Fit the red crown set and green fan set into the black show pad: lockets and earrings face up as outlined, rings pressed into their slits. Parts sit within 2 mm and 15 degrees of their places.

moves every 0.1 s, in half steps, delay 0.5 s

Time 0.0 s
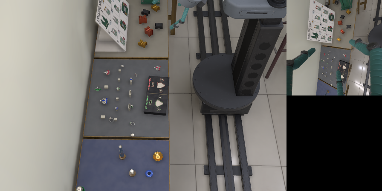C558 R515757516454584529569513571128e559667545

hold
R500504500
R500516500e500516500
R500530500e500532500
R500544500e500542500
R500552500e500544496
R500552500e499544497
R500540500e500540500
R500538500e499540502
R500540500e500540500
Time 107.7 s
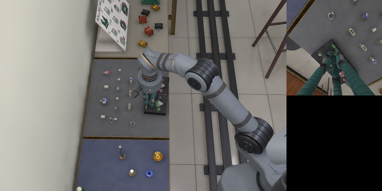C558 R496830451500600499400500503014e539735417

hold
R500492500
R500484500499502502500
R502480501503508503500
R504480501505520508500
R509486504511546517500
R517494506512574524500
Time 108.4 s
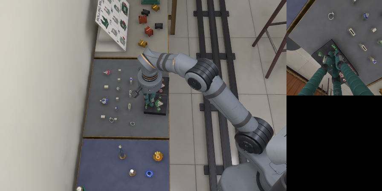C558 R495830450500600499400500502011e539735417

R519498507507588526500
R518500509500592523500
R517500511491594518500
R517500511486594514500
R517500511484594513500
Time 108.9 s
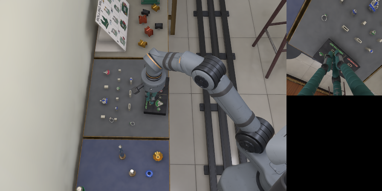C558 R497826451492599506404490527011e544728415

R517502511483594511500
R517500513481594505500
R516500515478594500500
R515506512476590491500
R511512511476578484500
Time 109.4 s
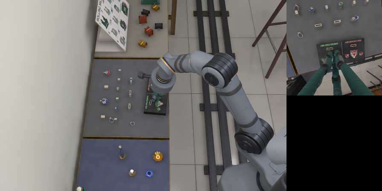C558 R502826454484598514461481590011e551721411

R506510507482552485500
R505504504492526493500
R502498501499510497500
hold
hold
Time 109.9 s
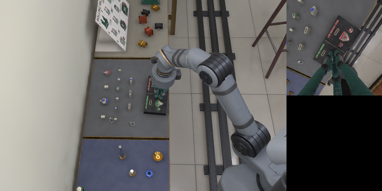C558 R506826457494600505544498590011e548724414

hold
hold
hold
hold
R502504501498500499500
